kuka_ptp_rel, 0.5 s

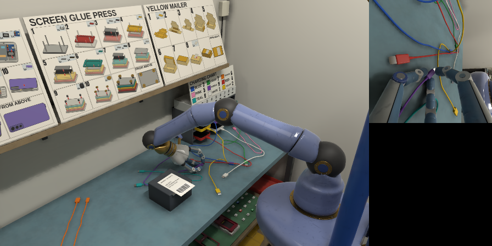R joints -12 68 12 59 -41 100 -148, 536 18 19, -41 -68 -61, -90 18 40, 17, tips 0 -15 147, 16 10 146, -13 8 147. Torso joints 460. Base. Camera -132 875 759, 59 -67 -45, -75 -66 0

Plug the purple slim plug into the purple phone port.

PTP_REL {A1 -3.21, A2 7.28, A3 -2.58, A4 -10.21, A5 -2.45, A6 8.73, A7 -2.99}
GRIP(15.3)
